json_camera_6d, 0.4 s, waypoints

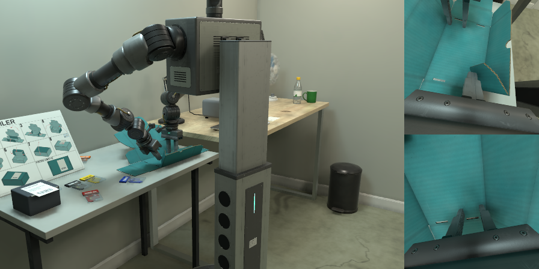R -156 90 1895, 0 97 25, -82 -14 56, 34. L -207 109 1718, 39 64 66, 77 16 -62, 0. Base. Camera 568, 0 -97 -25
{"right": {"position": [-0.156, 0.090, 1.895], "rotation": [-0.577, 0.208, -0.790, -0.817, -0.142, 0.559], "gripper": 0.034}, "left": {"position": [-0.207, 0.109, 1.718], "rotation": [0.498, -0.750, 0.435, 0.772, 0.156, -0.616], "gripper": 0.000}, "base": [0.000, 0.000, 0.000]}

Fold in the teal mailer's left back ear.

{"right": {"position": [-0.154, 0.098, 1.896], "rotation": [-0.576, 0.209, -0.791, -0.818, -0.138, 0.559], "gripper": 0.035}, "left": {"position": [-0.300, 0.123, 1.681], "rotation": [0.549, -0.657, 0.516, 0.769, 0.156, -0.619], "gripper": 0.000}, "base": [0.000, 0.000, 0.000]}
